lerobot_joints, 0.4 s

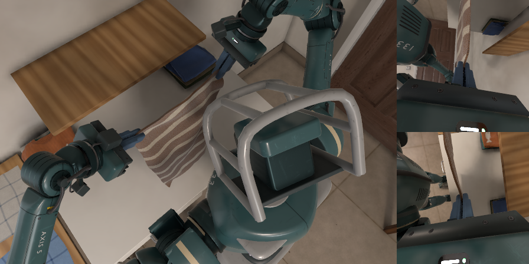R joints 124 45 -63 111 131 -98 -7, 291 -107 1322, 14 40 -90, 99 1 16, 3. L joints 135 73 -87 122 -31 69 148, 291 141 1310, 10 -80 -59, 99 2 14, 3. Torso joints 422. Base. Camera 2 221 1891, 32 -29 -90, -66 -75 1
{"right_j1.pos": 124.3, "right_j2.pos": 44.7, "right_j3.pos": -63.0, "right_j4.pos": 110.7, "right_j5.pos": 131.3, "right_j6.pos": -98.3, "right_j7.pos": -7.5, "right_grip.pos": 3, "left_j1.pos": 134.6, "left_j2.pos": 72.8, "left_j3.pos": -87.3, "left_j4.pos": 121.6, "left_j5.pos": -31.3, "left_j6.pos": 69.4, "left_j7.pos": 148.4, "left_grip.pos": 2, "t1.pos": 422.0, "forward.pos": 0.0, "left.pos": 0.0, "turn_left.pos": 0.0}

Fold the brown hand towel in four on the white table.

{"right_j1.pos": 123.3, "right_j2.pos": 45.4, "right_j3.pos": -63.0, "right_j4.pos": 112.3, "right_j5.pos": 131.3, "right_j6.pos": -97.7, "right_j7.pos": -7.2, "right_grip.pos": 0, "left_j1.pos": 135.0, "left_j2.pos": 72.4, "left_j3.pos": -87.2, "left_j4.pos": 121.3, "left_j5.pos": -31.5, "left_j6.pos": 70.5, "left_j7.pos": 149.1, "left_grip.pos": 0, "t1.pos": 422.0, "forward.pos": 0.0, "left.pos": 0.2, "turn_left.pos": 0.0}
